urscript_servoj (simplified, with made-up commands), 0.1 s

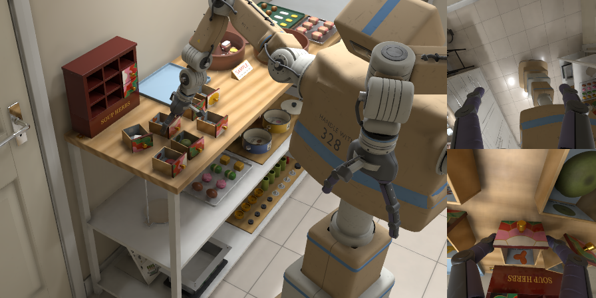R joints 23 113 -88 108 -16 -16 68, 113 -697 34, 13 -35 -93, 94 34 0, 76, tips 0 -47 146, 0 46 146. L joints 162 -2 -147 77 -67 81 -124, 364 187 458, 0 0 -100, 0 -100 0, 126, tips 0 75 146, 0 -74 147. Torso joints 587. Base. Camera 1052 531 1158, -55 -56 -62, -73 68 4
right: servoj([0.4014, 1.9653, -1.5343, 1.8807, -0.2863, -0.2793, 1.1888])
right: rq_move(101)
right: set_thumb([0.000, -0.047, 0.146])
right: set_index([0.000, 0.046, 0.146])
left: servoj([2.8284, -0.0293, -2.5573, 1.3490, -1.1740, 1.4087, -2.1724])
left: rq_move(0)
left: set_thumb([0.000, 0.075, 0.146])
left: set_index([0.000, -0.074, 0.147])
set_torso([0.587])
set_base([0.000, 0.000, 0.0000])

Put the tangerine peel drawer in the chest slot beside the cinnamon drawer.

right: rq_move(131)
right: set_thumb([0.000, -0.035, 0.146])
right: set_index([0.000, 0.034, 0.146])
set_base([0.000, 0.000, -0.0001])
